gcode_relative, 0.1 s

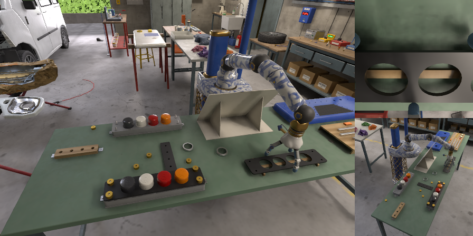R 683 54 23, 0 -1 -100, 50 87 0, 140, tips 0 -78 147, 67 39 146, -68 39 147. Base. Camera 1221 -598 700, -81 17 -57, 20 98 1

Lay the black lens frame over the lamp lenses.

G91 G1 X0.0 Y0.0 Z0.0 A0.0 B0.0 C0.0 S129.4
M100 (thumb) 0.0 3.5 0.0
M100 (index) -2.5 -1.5 0.0
M100 (middle) 2.0 -0.9 0.0
